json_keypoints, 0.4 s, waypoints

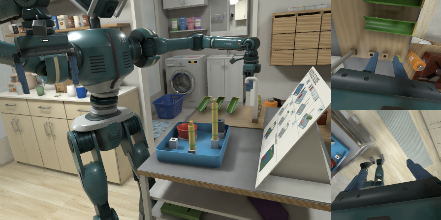R 369 -299 318, 0 0 -100, 0 -100 0, 110. L 378 587 130, -1 -1 -100, -34 94 0, 40. Base. Camera 1027 -459 423, -75 59 -31, 64 77 -8
{"right": {"points": [368.5, -299.4, 438.5, 368.7, -234.3, 318.5, 368.5, -364.3, 318.4]}, "left": {"points": [379.8, 587.7, 250.0, 368.1, 615.2, 129.9, 388.3, 558.8, 130.0]}, "base": [0.0, 0.0, 0.000]}

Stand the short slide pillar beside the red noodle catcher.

{"right": {"points": [368.2, -299.2, 438.6, 368.4, -234.1, 318.7, 368.2, -364.1, 318.6]}, "left": {"points": [389.9, 655.6, 229.7, 374.7, 682.7, 110.0, 401.2, 628.9, 109.5]}, "base": [-0.1, 0.0, 0.000]}
